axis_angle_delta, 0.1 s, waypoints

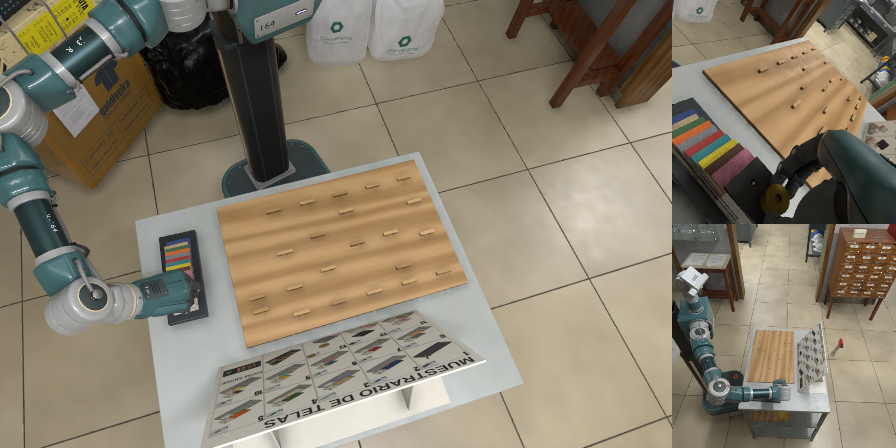R 442 -424 80, -1 -1 -100, 1 100 -1, 20, tips 14 28 124, 23 65 126, 6 61 125, -10 43 56, -22 42 51. Base. Camera 799 -317 946, -35 25 -90, 53 85 3

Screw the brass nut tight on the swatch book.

position: -0.2 0.0 0.0; rotation: 0.00 0.01 1.00 15.4; gripper: 0.5; thumb: 0.1 0.1 0.0; index: 0.0 -0.1 0.0; middle: 0.0 0.0 0.0; ring: 0.0 0.0 0.0; little: 0.1 0.0 0.1
base: 0.0 0.0 0.0
